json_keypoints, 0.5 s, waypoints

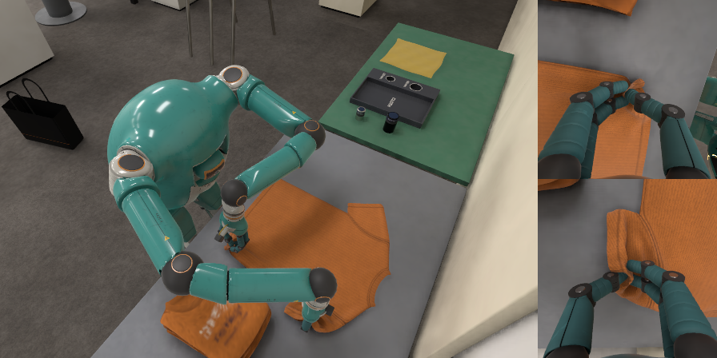R 644 -213 25, 0 1 -100, -6 100 1, 0, tips 0 -7 142, 12 6 144, -12 7 144. L 336 -153 32, -1 -15 -99, -100 -1 1, 0, tips 0 5 142, 12 -7 145, -12 -4 144. Base. Camera 710 -526 1000, -34 53 -78, 84 54 0
{"right": {"points": [643.6, -214.4, 144.6, 644.2, -223.0, 24.5, 643.1, -203.1, 24.7], "thumb": [0.0, -6.7, 142.1], "index": [11.5, 6.2, 143.7], "middle": [-11.5, 7.1, 144.1]}, "left": {"points": [337.1, -135.4, 150.6, 325.5, -152.9, 32.1, 345.5, -152.8, 31.8], "thumb": [0.0, 5.0, 141.8], "index": [11.5, -7.2, 144.8], "middle": [-11.5, -4.3, 144.0]}, "base": [0.0, 0.0, 0.000]}

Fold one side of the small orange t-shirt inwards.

{"right": {"points": [644.3, -199.4, 167.7, 644.9, -208.0, 47.5, 643.7, -187.9, 47.8], "thumb": [0.0, 12.1, 131.1], "index": [11.5, -7.8, 136.7], "middle": [-11.5, -7.3, 137.3]}, "left": {"points": [337.4, -116.4, 153.5, 326.0, -149.1, 38.1, 346.0, -149.0, 37.9], "thumb": [0.0, -12.4, 131.8], "index": [11.5, 9.6, 136.5], "middle": [-11.5, 8.7, 137.0]}}
